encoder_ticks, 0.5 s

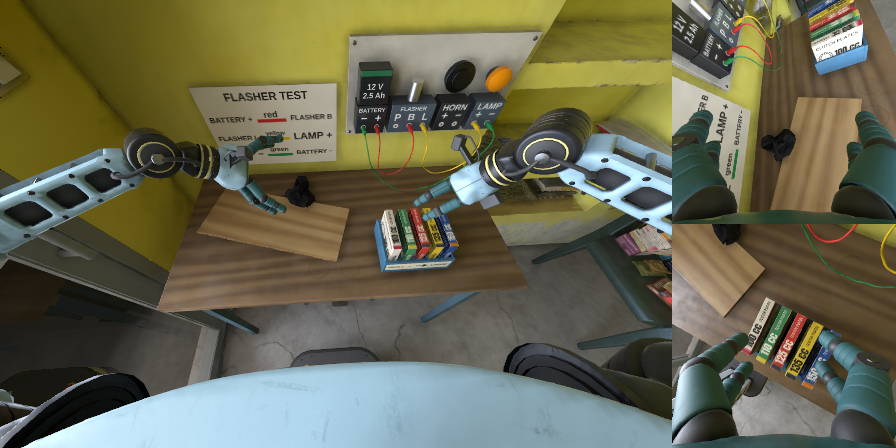R joints 66 83 -63 129 -91 71 -71, 429 -253 226, 29 27 -92, 46 -88 -11, 73, tips 18 -45 131, 19 45 131, -19 44 131, -19 -44 131. L joints 76 66 -80 116 -79 40 -151, 505 104 256, 36 -71 -61, -86 0 -50, 112, tips 19 79 124, 19 -78 123, -19 -79 123, -19 79 123. Torso joints 731. Base. Head -4 56. Camera 124 -5 619, 55 -3 -83, -6 -100 0
2801,2997,1326,3515,1008,2851,1235,73,18,-45,131,19,45,131,-19,44,131,-19,-44,131,2918,2796,1138,3367,1147,2500,331,112,19,79,124,19,-78,123,-19,-79,123,-19,79,123,731,0,0,2048,2007,2688

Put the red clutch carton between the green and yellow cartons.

2769,3141,1310,3523,1202,2625,842,100,19,-58,131,19,59,131,-19,59,131,-19,-58,131,2918,2795,1138,3367,1146,2501,332,112,19,79,123,19,-78,123,-19,-78,124,-19,79,123,731,0,0,2048,2008,2687
